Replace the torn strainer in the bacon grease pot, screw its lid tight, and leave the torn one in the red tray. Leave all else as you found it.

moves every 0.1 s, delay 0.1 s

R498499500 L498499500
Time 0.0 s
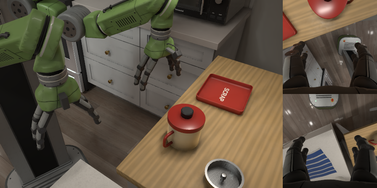C540 R457613354500600500583500555126t518426647i518574647m482574647r482426647e387570379 L518619416500600500417500445126t518574647i518426647m482426647r482574647e449582440

R498498499500501500500 L496501498500501499500
R499497498500503500500 L493503495499502498500
R499496497500506500500 L488504487498505498500
R498495495500509499500 L483505478496508497500
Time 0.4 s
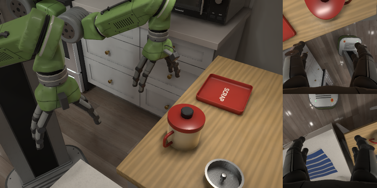C540 R458613353500600500585500553126t518426647i518574647m482574647r482426647e387570378 L517620414502600499415501447126t518574647i518426647m482426647r482574647e448583440

R498494493500512499500 L480506466491510497500
R498492492500515500500 L479504456485511499500
R498490490500516500500 L480501451482512500500
R498490488500516500500 L480498449479512501500
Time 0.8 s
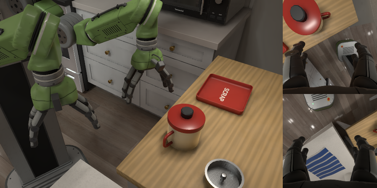C540 R457609349500600500595500532126t518426647i518574647m482574647r482426647e388569376 L507622395503598479407495463126t518574647i518426647m482426647r482574647e442590441

R498489486499516500500 L480495449478511501500
R499487485500515500500 L479492450477511500500
R498486483500515500500 L478489451476511499500
R497486480500516500500 L478486453476510499500
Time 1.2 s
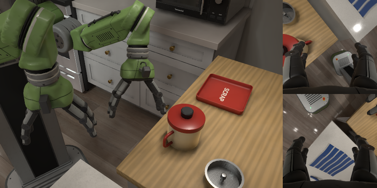C540 R457605343500600500599500512126t518426647i518574647m482574647r482426647e390567374 L499620374497588453403486480126t518574647i518426647m482426647r482574647e440593441

R497487479500516500500 L478483454476509498500
R498488479500516500500 L477481455475508498500
R498489478499515500500 L477478457474507497500
R498490478499515500500e504488489 L478475460474506496500
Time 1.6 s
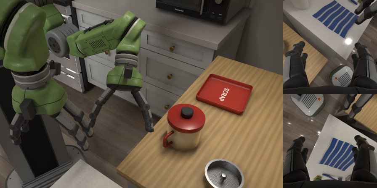C540 R457600334500600500599500487126t518426647i518574647m482574647r482426647e392563369 L490612354491567426401485498126t518574647i518426647m482426647r482574647e437598442

R498491479500516499500 L479471463473504496500
R498492480500516499500 L480469466472502496500
R498494480499516500500 L481468469471500496500
R498496482499515500500 L484467473470497496500
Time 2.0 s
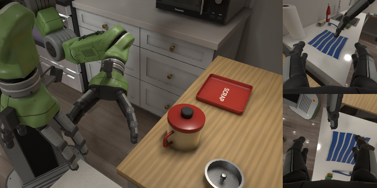C540 R456596324500600500593500463126t518426647i518574647m482574647r482426647e394559364 L481599337490534406401493508126t518574647i518426647m482426647r482574647e433604444

R498497485500515500500 L490469478470491496500
R498497487500516500500 L496472484471485496500
R498498489499516499500 L505485492475478498500
R498498491499515499500 L514503500481472500500
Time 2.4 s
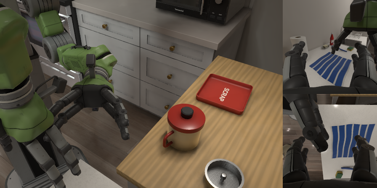C540 R456595317499600500582501442126t518426647i518574647m482574647r482426647e396558359 L478585328507492401400499493126t518574647i518426647m482426647r482574647e429609449

R498499494500515500500e501495496 L517519506490471502500e497507510
R499499496500514500500 L515530509498474503500
R499500498500513500500 L511535512503477503500
R499499500500514500500 L508544515508479504500
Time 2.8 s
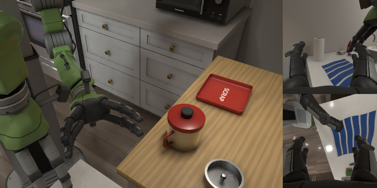C540 R456595315500600500567500426126t518426647i518574647m482574647r482426647e397558357 L486595330545483412411494455126t518574647i518426647m482426647r482574647e426609455

R499499501500515499500e500499500 L503550517512481505500e504480501
R499499501499516499500 L493554517515484506500
R498499500500516500500 L477549512515491505500
R499500500500515500500 L457528502510501503500
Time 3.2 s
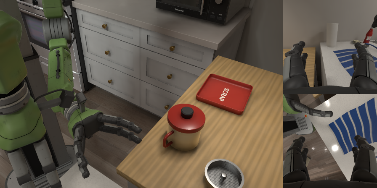C540 R456595315500600500547500412126t518426647i518574647m482574647r482426647e397558357 L485617337566502425425499434126t518574647i518426647m482426647r482574647e427598457

R499499500500516500500 L443506494503510501500
R498499501500516500500 L438495494499514501500
R498499501500515500500 L440490498498515500500
R499500502500513500500 L449490503498514500500
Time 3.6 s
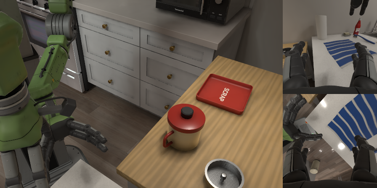C540 R456595314500600500525500403126t518426647i518574647m482574647r482426647e397559357 L461621336555507417417501445126t518574647i518426647m482426647r482574647e430595462

R499499501500511500500 L461492506498512500500
R499499501500508500500 L474494505499508500500
R499500500500504500500 L485496503499505500500
R499500500500502500500 L493497501
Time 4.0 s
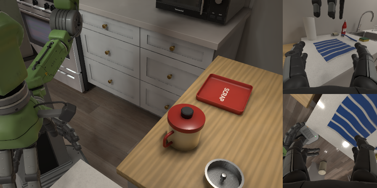C540 R456595315500600500510500401126t518426647i518574647m482574647r482426647e398560357 L446618338543506410410500457126t518574647i518426647m482426647r482574647e434593467

L497499500
hold
hold
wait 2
R498499501 L499498501
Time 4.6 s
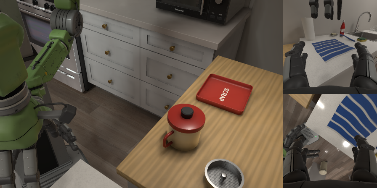C540 R456595314500600500509500400126t518426647i518574647m482574647r482426647e398560357 L445618338542505409409500458126t518574647i518426647m482426647r482574647e434593467

R497498501 L498498501
hold
hold
R499500501
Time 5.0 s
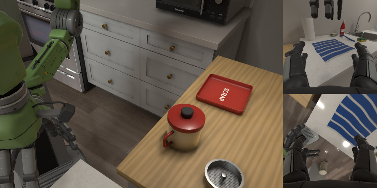C540 R456595315500600500509500400126t518426647i518574647m482574647r482426647e397560357 L445617338542505409409500458126t518574647i518426647m482426647r482574647e435593468

hold
B500502500
B499507499
B498514498
B497521497
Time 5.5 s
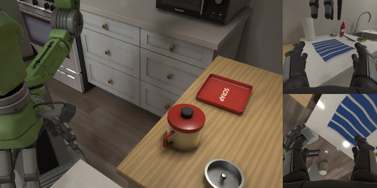C540 R456595315500600500509500400126t518426647i518574647m482574647r482426647e398560357 L445618338542505409409500458126t518574647i518426647m482426647r482574647e436593468

B496528497
B494534497
B494540496
B494544495
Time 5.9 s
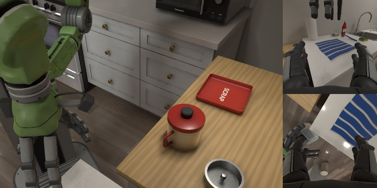C540 R464595322500600500508501400126t518426647i518574647m482574647r482426647e406560365 L453618346541505409409500459126t518574647i518426647m482426647r482574647e444593476

B493549494
B492553494
B492556493
B491559493
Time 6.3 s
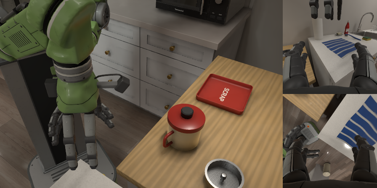C540 R478595335500600500506500400126t518426647i518574647m482574647r482426647e421560379 L468618359539505408408500461126t518574647i518426647m482426647r482574647e461593489

B491561493
B491562493
B491562493
B491562493
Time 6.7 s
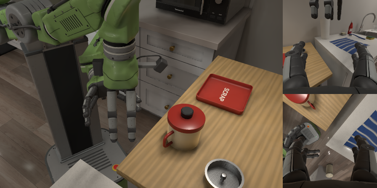C540 R496595351500600500504500400126t518426647i518574647m482574647r482426647e440560396 L486617375537505407407500463126t518574647i518426647m482426647r482574647e482593505

B491562493
B491560493
B492558494
B492555494
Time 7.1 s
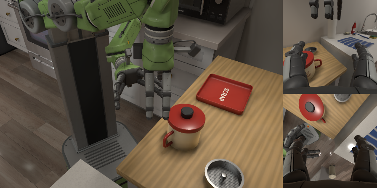C540 R517595369499600500502500400126t518426647i518574647m482574647r482426647e464560417 L508617393535505406406500465126t518574647i518426647m482426647r482574647e509593524

B492551494
B493546494
B494541495
B495536496
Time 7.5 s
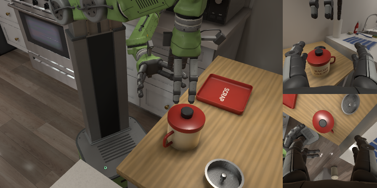C540 R533595381499600500500500400126t518426647i518574647m482574647r482426647e479560429 L524617406533505406406500467126t518574647i518426647m482426647r482574647e527593536

B495530497
B496524497
B498517498
B499511499
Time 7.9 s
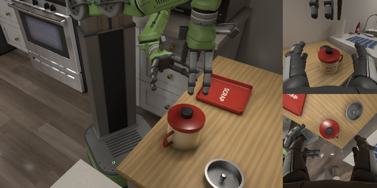C540 R541595387499600500499500400126t518426647i518574647m482574647r482426647e486560435 L532617412532505405405500468126t518574647i518426647m482426647r482574647e534593541

hold
hold
hold
hold
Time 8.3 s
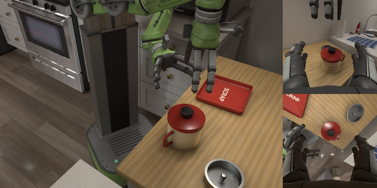C540 R542595389499600500499500400126t518426647i518574647m482574647r482426647e488560436 L534618413532505405405500468126t518574647i518426647m482426647r482574647e537593543

hold
hold
hold
hold
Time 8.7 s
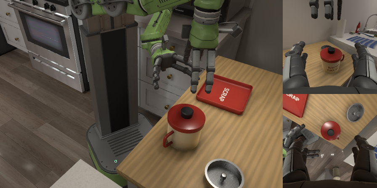C540 R542595389500600500499500400126t518426647i518574647m482574647r482426647e488560436 L534617413532505405405500468126t518574647i518426647m482426647r482574647e537593543

hold
hold
R498501501 L498501501
R499507501e500508499 L499507501e500508500
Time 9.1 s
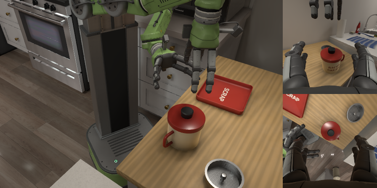C540 R542595389500600500499500400126t518426647i518574647m482574647r482426647e489560436 L534617413532505405405500468126t518574647i518426647m482426647r482574647e537593543

R499515501e501515499 L499515501e500516500
R499521501e500522499 L500521501e499521499
R499525500e500526499 L500526500e499523499
R499525500e501525499 L499525500e499524499
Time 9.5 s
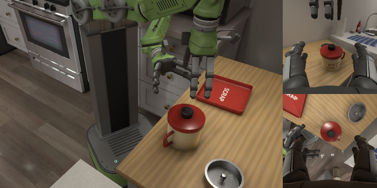C540 R542601389500600500499500400126t518426647i518574647m482574647r482426647e489566436 L534624413532505405405500468126t518574647i518426647m482426647r482574647e537599543

R499522501e500523500 L498522501e500523500
R499520501e500522500 L499521501e500522500
R499521501e500522499 L499521501e500522500
R499520501e500521499 L499521501e500522500
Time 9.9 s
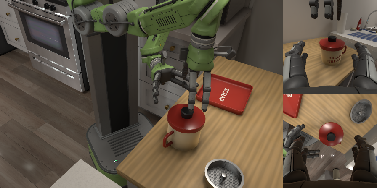C540 R542612389500600500499500400126t518426647i518574647m482574647r482426647e489577436 L534635413532505405405500468126t518574647i518426647m482426647r482574647e537609543

R498517501e500518499 L499517500e500520500
R499509500e500511499 L499509500e500514500
hold
L499500501
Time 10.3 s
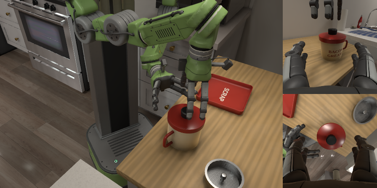C540 R542619389500600500499500400126t518426647i518574647m482574647r482426647e489584436 L534642413532505405405500468126t518574647i518426647m482426647r482574647e537618543

hold
hold
hold
R497506500500503500500 L500506494
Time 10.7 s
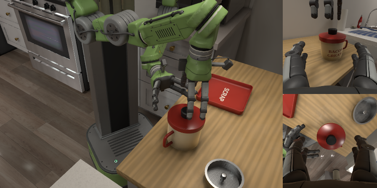C540 R542619389500600500499500400126t518426647i518574647m482574647r482426647e489584436 L534642413532505405405500468126t518574647i518426647m482426647r482574647e537618543

R495512500500506500500e499505500 L500513486e494515489
R493521499500509500500 L502519475500501500500
R492527498499511499500 L505522465
R494527499499510499500 L507516463500501500500
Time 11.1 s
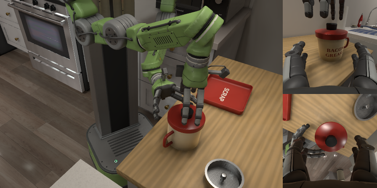C540 R540628388500600500486500401126t518426647i518574647m482574647r482426647e487591437 L535650403531505405405500469126t518574647i518426647m482426647r482574647e533625534

R497524500500508500500 L508509467501501500500
R499518501500505500500 L508504475
R499512501 L506502483
R499506502 L502500492
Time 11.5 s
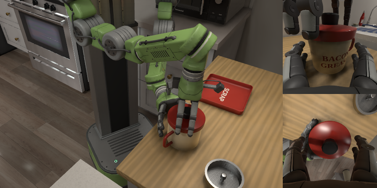C540 R540636388500600500478500402126t518426647i518574647m482574647r482426647e486599437 L539653390531505405405500469126t518574647i518426647m482426647r482574647e530628524

hold
Re503504497
hold
L500500501
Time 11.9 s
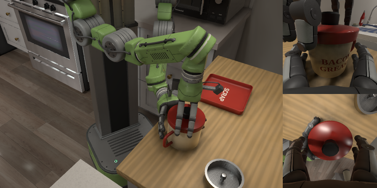C540 R539637388500600500479500402126t518426647i518574647m482574647r482426647e486600437 L539653390531505405405500469126t518574647i518426647m482426647r482574647e530628523

Rt500503500i500497500m500498500r500502500 Lt500497500i500503500m500503500r500497500
R500500500t500505500i500495500m500495500r500505500 L500499500t500495500i500505500m500505500r500495500
R500501500 L501499498t500495500i500505500m500505500r500495500
R500501500t500504500i500496500m500496500r500504500 Lt500496500i500504500m500504500r500496500
Rt500503500i500496500m500496500r500504500 L500500499t500497500i500504500m500504500r500496500
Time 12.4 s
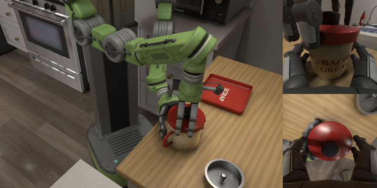C540 R540637388500600500479500402123t518431647i518569647m482569647r482431647e486600437 L539653389531506405405500469122t518569647i518431647m482431647r482569647e530628523

R500500501t500503500i500496500m500496500r500504500 L500500499t500497500i500504500m500504500r500496500
Rt500503500i500496500m500496500r500504500 Lt500497500i500504500m500504500r500496500
Rt500503500i500496500m500496500r500504500 Lt500497500i500504500m500504500r500496500
Rt500503500i500501500m500496500r500499500 Lt500497500i500504500m500504500r500496500
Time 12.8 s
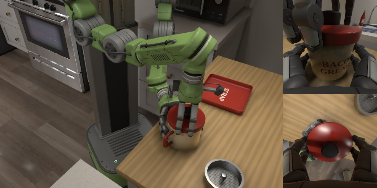C540 R540638388500600500479500402114t518435647i518565647m482564647r482436647e486601437 L540653389531506405405500469112t518565647i518436647m482436647r482563647e530628522

Rt500501500m500501500 Lt500497500i500504500m500504500r500496500
Rt500512502i500479502m500480502r500521502 Lt500497500i500499500m500499500r500500499
Rt500527502i500456500m500458500r500544500 Lt500497500r500501500
Rt500539499i500441493m500441493r500559493 Lt500495501i500510502m500510502r500490502
L500499501t500480502i500533501m500533501r500468501
R499499501500499500500 Lt500466499i500553494m500553494r500448494
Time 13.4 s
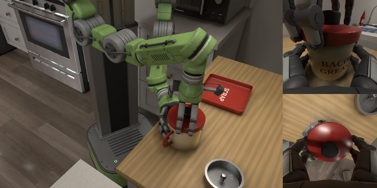C540 R540638388500600500479500402107t519439647i518562647m482561647r482438647e486601437 L540653389531506405405500469105t518560647i518439647m482439647r482560647e530628522

R499499501500493500500 Lt500461497i500557491m500557491r500443491
R499499501500485500500 L499499500499501500500r500443491
R499499500500474500500 L499499500i500555492m500555492
R499499500500463500500 L499499500500504500500
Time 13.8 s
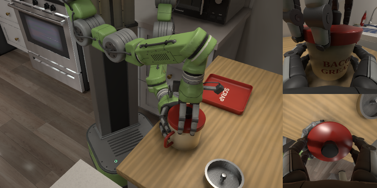C540 R540638388500600500491500400107t521439647i518562647m482561647r482439647e486600437 L540653389533505406405500467102t518560647i518442647m482441647r482560647e530628522

R499499501500452500500 L499499500500506500500
R499499501500444500500 L499499500500507500500
R499499501500442500500
R499499502500443500500 L499499501500505500500
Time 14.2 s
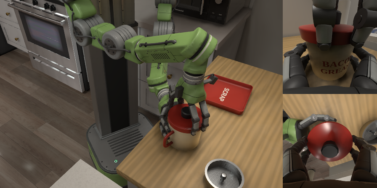C540 R540638387500600500565500424107t521439647i518562647m482561647r482439647e485596438 L540653389529505404404500471102t518560647i518441647m482441647r482560647e530628522

R499499502500445500500 L499499501500504500500
R499499502500446500500 L499499500500503500500
R499499501500446500500 L499499500499503500500
R500499501500447500500i501442493m501443493r501556493e498488501 L500499500
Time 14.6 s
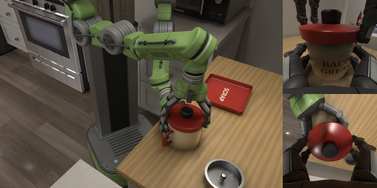C540 R540637387500600500600500496107t520439647i518562647m482561647r482439647e485593439 L540653389525505403403500475102t518560647i518442647m482441647r482560647e530629524

R500499502500447500500t497537499i501442493m501443493r501556493 L500499500500502500500
R499499502500447500500i501442493m501443493r502556493 L500499501500503500500
R499499502500447500500i502443493m502443493r502556493e500496500
R499499502500447500500i502443493m502443493r502556493e501500499 L500499500500502500500
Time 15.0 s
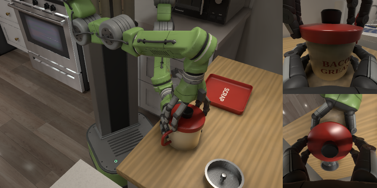C540 R540637387500600500579500561107t520439647i518562647m482561647r482439647e484589439 L540653389522505403403500478102t518560647i518442647m482442647r482560647e530629524

R499499501500447500500i502443493m502443493r502556493e501501498 L500499500500502500500
R498499501500446500500i502443493m502443493r502556493 L500499501500502500500
R498499501500447500500i502443493m502443493r502556493e500500499 L499499500500502500500
R498499501500447500500i502443493m502443493r502556493e501503498 L499499500500502500500e500501499
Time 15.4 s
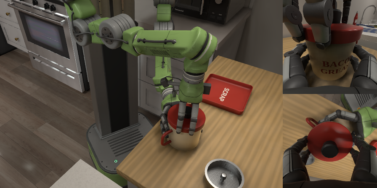C540 R540637388500600500510500599107t520439647i518562647m482561647r482439647e484588439 L540653389520505402402500480102t518560647i518442647m482442647r482560647e530630525

R498499501500447500500i502443493m502443493r502556493 L499499501500503500500e500502500
R498499501500447500500i502443493m502443493r502556493 L500499501e500504501
R498499500500447500500i502442493m502443493r502556493 L500499501500502500500
R499499500500447500500i502443493m502443493r502556493 L500499500500502500500
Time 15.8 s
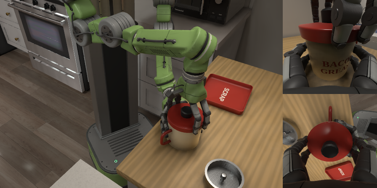C540 R540637388500600500436500577107t520439647i518562647m482561647r482439647e484587439 L540653389517505402402500483102t518560647i518442647m482442647r482560647e530631525

R499499500500447500500i502443493m502443493r502556493 L499499500500502500500
R499499500500447500500i502443493m502443493r502556493 L499499501500502500500
R498499500499447500500i503442493m503443493r503556493 L499499501500503500500
R499499500499447500500i503442493m503443493r503556493
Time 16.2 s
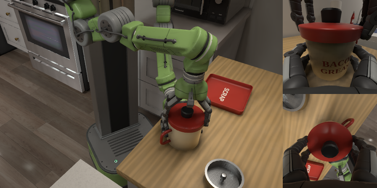C540 R540637388500600500400500507107t520439647i518562647m482561647r482439647e484583440 L540653389515505401401500485102t518560647i518442647m482442647r482560647e530632526

R499499500500447500500i503443493m503443493r503556493 L499499501500502500500
R499499500500447500500i503442493m503443493r503556493 L500499501500502500500
R500499500500447500500i503442493m503443493r503556493 L500499501500502500500
R500499500500448500500i503443493m503443493r503556493 L499499501499502500500
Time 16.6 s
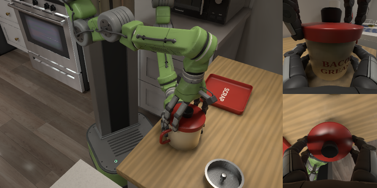C540 R540637388500600500433500426107t520439647i518562647m482561647r482439647e484582440 L540653389512505401401500488102t518560647i518442647m482442647r482560647e530633526

R499499500500456500500i503443493m503443493r503556493
R499499501500466500500i503442493m503443493r503556493 L499499500500501500500
R500499501500480500500i503442493m503443493r503556493
Ri503442493m503443493r503556493 L499499501
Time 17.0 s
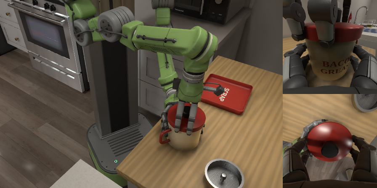C540 R540637387499600500476500403107t520439647i518562647m482561647r482439647e484582440 L540653389511505401401500489102t518560647i518442647m482441647r482560647e530635527

Ri503442493m503443493r503556493e502523498
Ri503442493m503443493r503556493e502523498
Ri503442493m503443493r503556493
Ri504442493m504443493r504556493
Rt498528501i503456498m503456498r503543498
R500500501500501500500t499510501i501485502m501485502r501515502
R500500500500502500500t500499500i500501500m500501500r500499500e501506499
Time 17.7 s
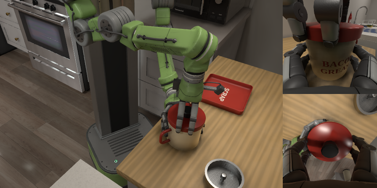C540 R540637388499600500478500402108t520439647i518562647m482561647r482439647e484582440 L540653389511505401401500489102t518560647i518441647m482441647r482559647e530634527

R500499500500503499500t500499500i500501500m500501500r500499500e501508498
R500499500500504499500t500499500i500501500m500501500r500499500e501507498
R500499500500512500500t500499501i500501501m500501501r500499501
R500499501500522500500t500494500i500505501m500505501r500495501
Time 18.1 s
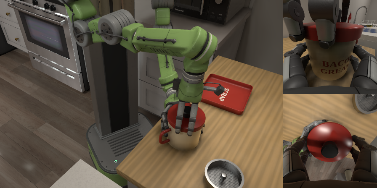C540 R540637387500600500473500404113t520436647i518565647m482564647r482435647e484585439 L540653389510505401401500490102t518560647i518442647m482442647r482560647e530635527

R500499501500536500500t499491500i500509500m500510500r500490500 L500499501500499500500
R499500501500549500500t499492499i500506499r500492499e503516497 L499499501500498500500
R499500501500554500500t499496499m500504499r500497499 L499499501500498500500
R499500501500555500500t499500500 L499499501500498500500
